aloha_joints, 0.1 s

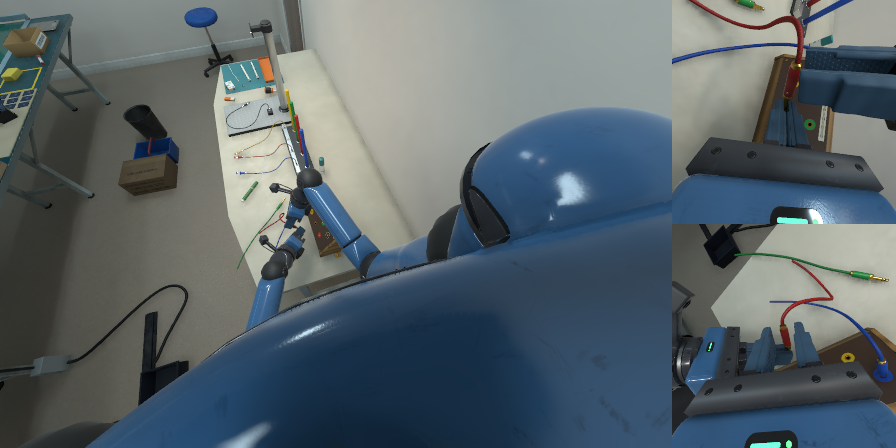R joints -8 8 100 25 -98 136, 495 -62 953, 9 44 -90, 85 -50 -16, 30. L joints -35 -9 95 16 -28 -141, 461 -83 905, 63 -59 -51, -5 -68 73, 5. Torso joints 780. Camera 85 -30 1685, 39 -22 -90, -49 -87 0
[-0.607, -0.158, 1.654, 0.278, -0.483, -2.455, 0.05, -0.142, 0.137, 1.749, 0.437, -1.710, 2.382, 0.32, 0.780]

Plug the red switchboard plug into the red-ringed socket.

[-0.607, -0.158, 1.654, 0.278, -0.482, -2.455, 0.01, -0.155, 0.135, 1.718, 0.432, -1.673, 2.381, 0.32, 0.780]
